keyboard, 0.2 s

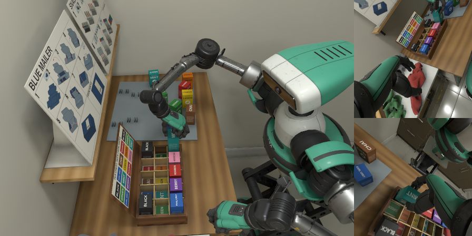R -22 863 845, -15 99 1, 99 15 7, 40, tips 15 20 124, 24 75 126, 7 75 125, -10 43 56, -22 42 51. L 137 783 410, 0 100 0, 85 0 -53, 60, tips 15 -9 125, 24 -84 126, 6 -84 125, -10 -40 66, -21 -39 59. Base. Camera 1026, -1 68 74, 100 1 0

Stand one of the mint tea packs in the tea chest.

R> f12 x14
